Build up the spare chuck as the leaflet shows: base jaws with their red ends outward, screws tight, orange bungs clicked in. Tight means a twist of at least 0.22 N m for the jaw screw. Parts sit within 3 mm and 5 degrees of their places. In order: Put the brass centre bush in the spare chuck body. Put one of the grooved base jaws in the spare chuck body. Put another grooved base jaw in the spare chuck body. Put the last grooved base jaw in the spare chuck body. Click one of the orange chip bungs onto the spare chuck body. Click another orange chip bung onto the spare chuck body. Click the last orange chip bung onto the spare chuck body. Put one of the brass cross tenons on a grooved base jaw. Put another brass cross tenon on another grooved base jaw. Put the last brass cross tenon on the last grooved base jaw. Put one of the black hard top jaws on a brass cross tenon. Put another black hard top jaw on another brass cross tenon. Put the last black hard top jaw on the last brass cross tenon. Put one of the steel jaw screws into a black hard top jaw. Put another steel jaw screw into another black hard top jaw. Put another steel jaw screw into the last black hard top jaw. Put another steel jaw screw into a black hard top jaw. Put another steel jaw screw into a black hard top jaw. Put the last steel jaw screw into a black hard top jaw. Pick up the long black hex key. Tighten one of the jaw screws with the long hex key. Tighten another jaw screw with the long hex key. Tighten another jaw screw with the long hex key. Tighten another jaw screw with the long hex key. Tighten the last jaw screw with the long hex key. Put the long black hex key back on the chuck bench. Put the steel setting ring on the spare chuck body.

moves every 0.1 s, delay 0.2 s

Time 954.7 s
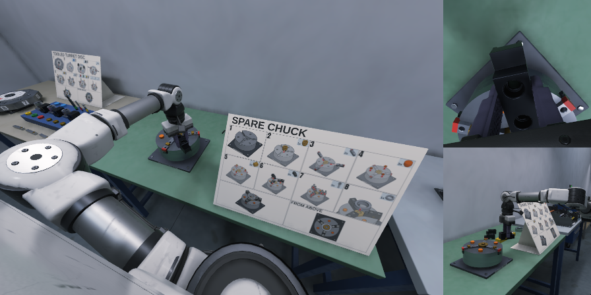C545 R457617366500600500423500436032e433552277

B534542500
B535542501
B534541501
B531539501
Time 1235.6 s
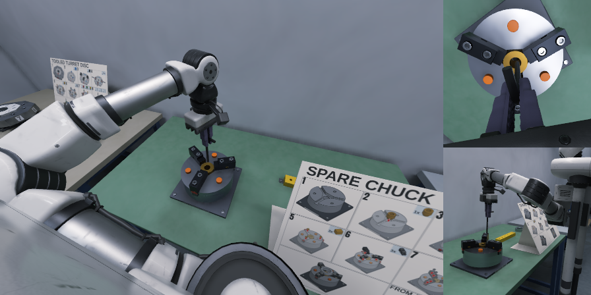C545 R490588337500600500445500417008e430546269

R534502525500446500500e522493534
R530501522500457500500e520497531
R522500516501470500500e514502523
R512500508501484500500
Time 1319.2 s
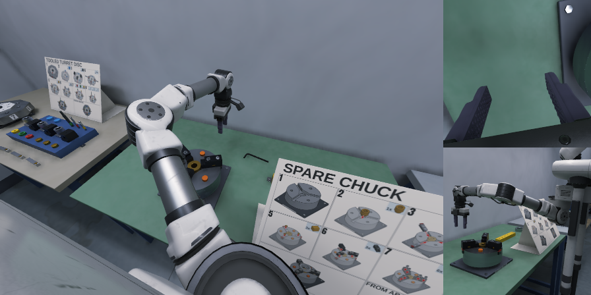C545 R501613393499600500471500404071e461551311

hold
hold
hold
hold
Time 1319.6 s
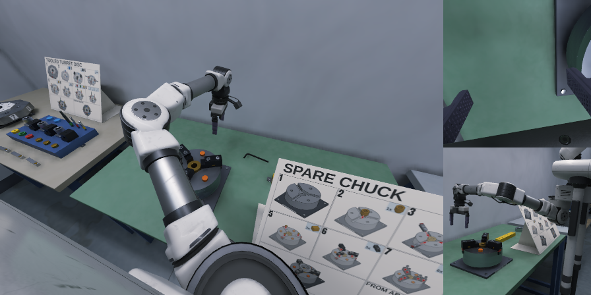C545 R497611393493600502474500403110e461550310

hold
B499498500
B499496500
B499494500
B500492500
B500490500
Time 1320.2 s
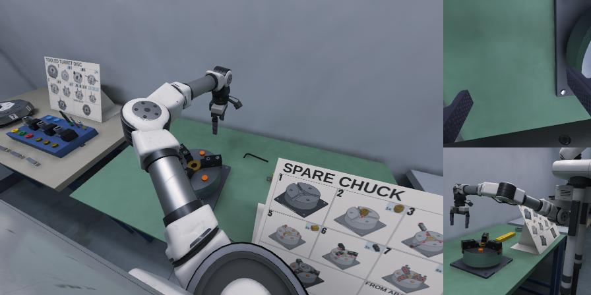C545 R497611393493600502474500403110e461550310

B499488500
B499486500
B499484500
B499483500
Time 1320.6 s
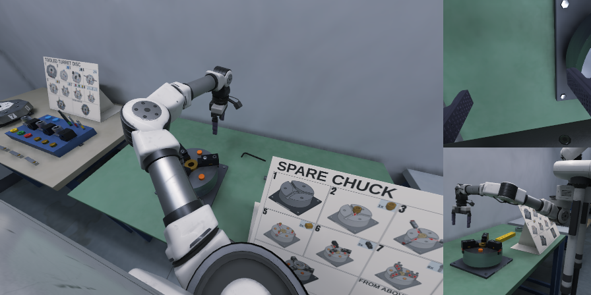C545 R497611393493600502474500403110e461550310

B498481500
B498478500
B498476500
B498475500
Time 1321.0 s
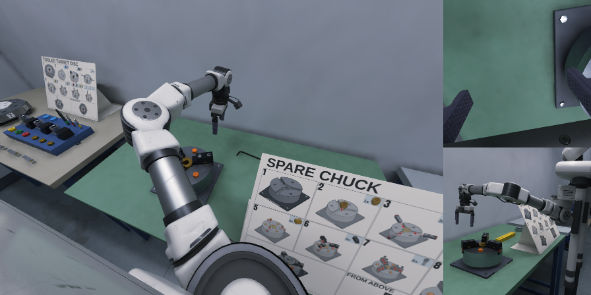C545 R497611393493600502474500403110e461550310

B498473499
B498471500
B498470500
B498468500
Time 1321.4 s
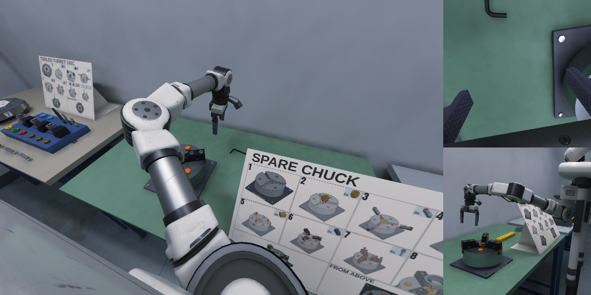C545 R497611393493600502474500403110e461550310

B498467499
B498465500
B498464500
B497462500
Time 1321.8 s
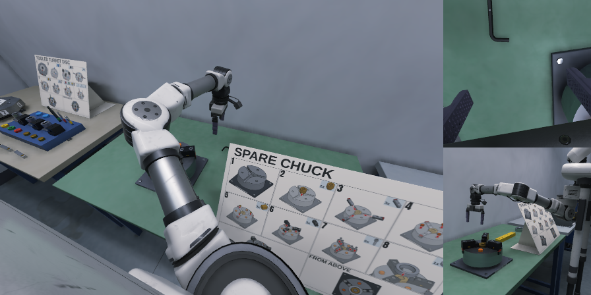C545 R497611393493600502474500403110e461550310

B497461500
B497460500
B497459500
B497457499
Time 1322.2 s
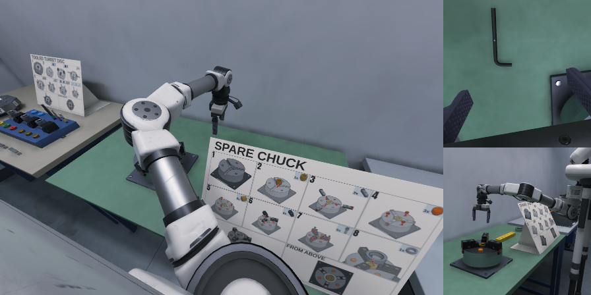C545 R497611393493600502474500403110e461550310

B497456500
B497455500
B497455500
B497454499
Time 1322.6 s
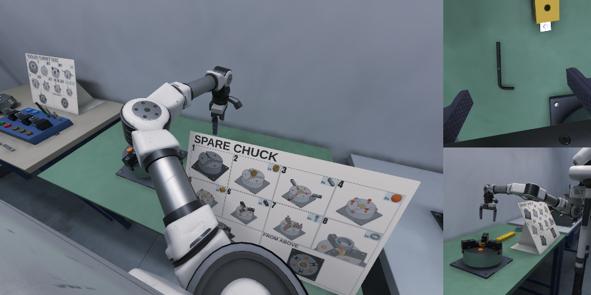C545 R497611393493600502474500403110e461550310

B497454500
B496453500
B496452500
B496451499
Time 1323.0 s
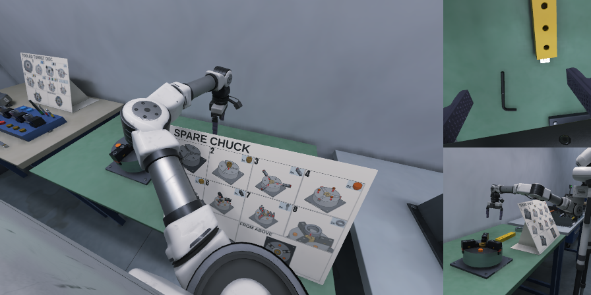C545 R497611393493600502474500403110e461550310

B497451500
B497451500
B497451500
B496451499
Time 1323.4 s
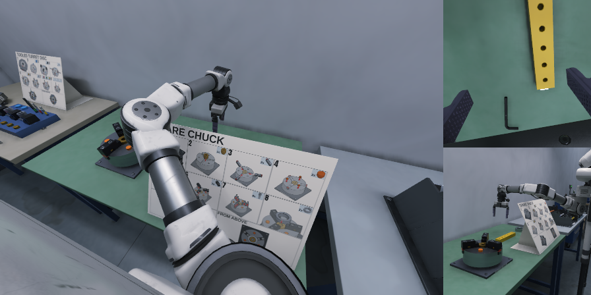C545 R497611393493600502474500403110e460550310

B496451500
B496451500
B497451500
B497451499
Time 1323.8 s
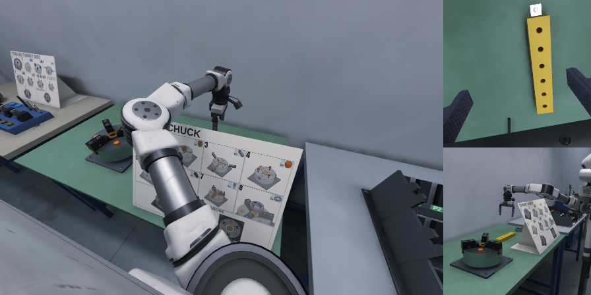C545 R497611393493600502474500403110e461550310

B497452500
B497452500
B497453500
B496453500
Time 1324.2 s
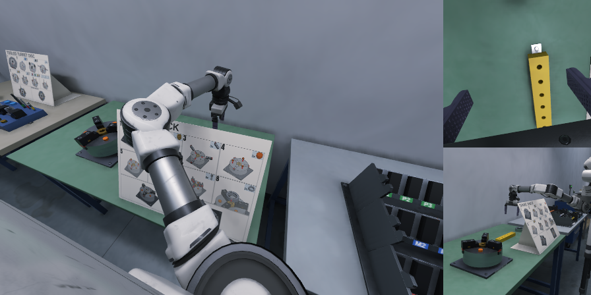C545 R497611393493600502474500403110e460550310

B496454500
B497454500
B497455499
B497456499
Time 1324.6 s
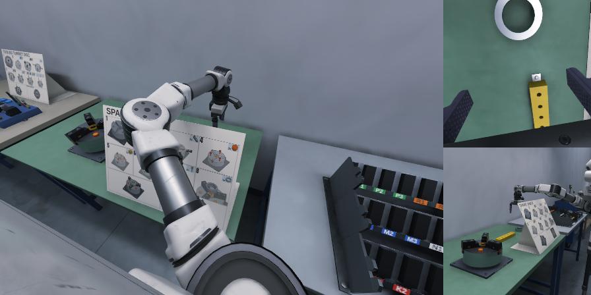C545 R497611393493600502474500403110e461550310

B497457500
B497458500
B497460500
B497461500
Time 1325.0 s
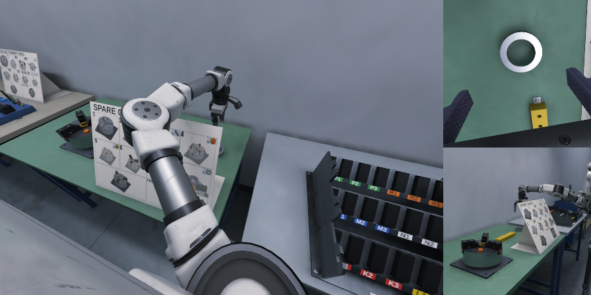C545 R497611393493600502474500403110e461550310

B497462500
B497463500
B498464499
B498466500
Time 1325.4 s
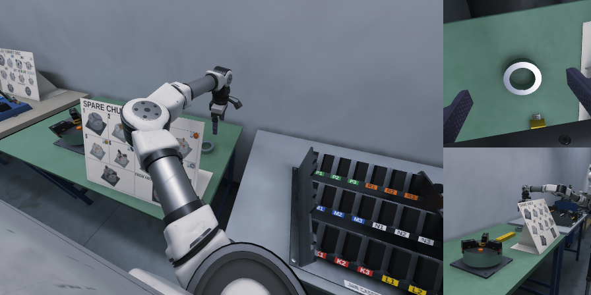C545 R497611393493600502474500403110e461550310

B498468500
B498469500
B498471500
B498472500
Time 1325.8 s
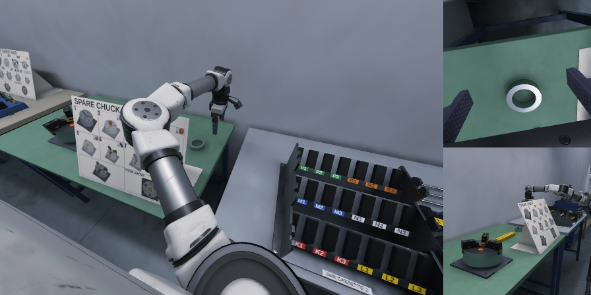C545 R497611393493600502474500403110e460550310

B498474500
B498476500
B498478500
B499480499
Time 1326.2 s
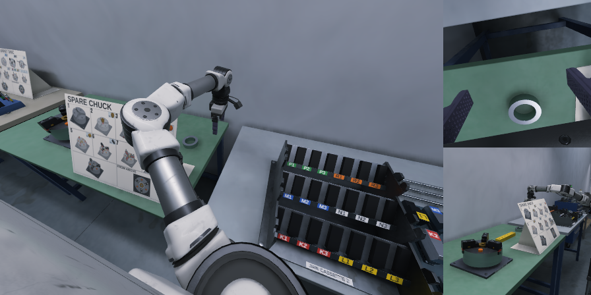C545 R497611393493600502474500403110e461550310

B499482499
B499484500
B499485500
B499487500
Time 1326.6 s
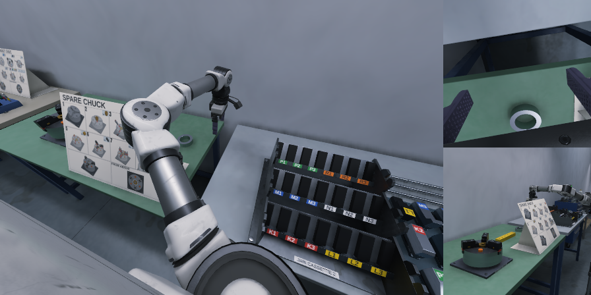C545 R497611393493600502474500403110e460550310

B499489500
B499491500
B500494500
B500496500
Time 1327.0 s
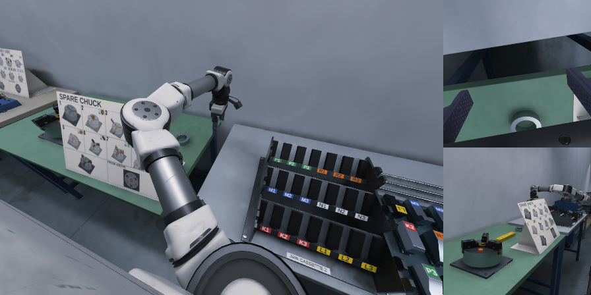C545 R497611393493600502474500403110e460550310

hold
hold
hold
R491506504500500501500
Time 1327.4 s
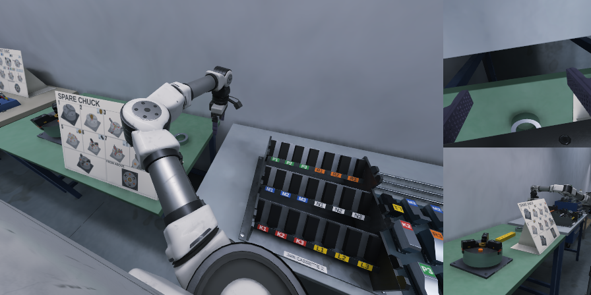C545 R497611393493600502474500403110e461550310

R480512509501500503500
R464521516502499506500
R451526522502499508500
R443528526502499509500
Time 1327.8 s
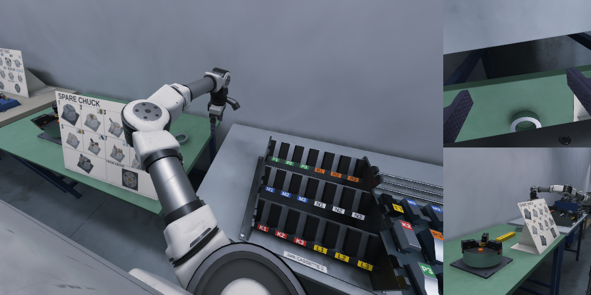C545 R494613394491600502474500403110e460551310

R441527527503499510500
R439525525503499509500
R438524524503500508500
R438523522502500507500
